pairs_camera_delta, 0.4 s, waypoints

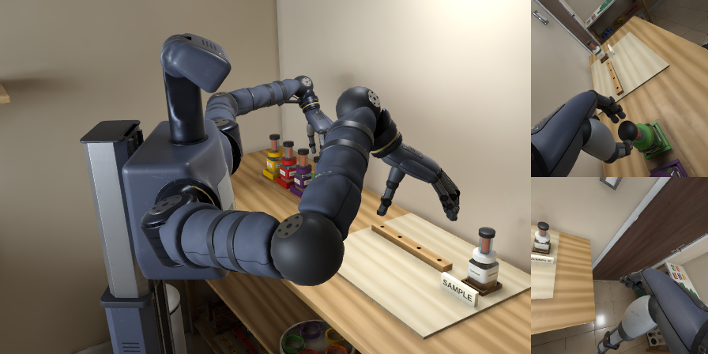R 269 58 1036, 5 92 39, 99 -2 -10, 96, tips 15 -12 123, 21 106 124, 4 106 125, -13 107 122, -28 104 102. L 173 -80 1871, 6 92 39, -52 -30 80, 37, tips 15 -20 124, 24 -72 125, 6 -72 125, -10 -40 66, -21 -39 59. Base. Camera 857, -5 -92 -39

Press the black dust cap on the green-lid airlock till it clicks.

R: position x=+0 y=+0 z=+0 | L: position x=+0 y=+0 z=+0 grip=-13 thumb thumb_x=+0 thumb_y=-6 thumb_z=+0 index index_x=+0 index_y=+8 index_z=+0 middle middle_x=+0 middle_y=+8 middle_z=+0 ring ring_x=+0 ring_y=+0 ring_z=+0 little little_x=+0 little_y=+0 little_z=+0 | base forward=+0 left=+0 turn_left=+0.0
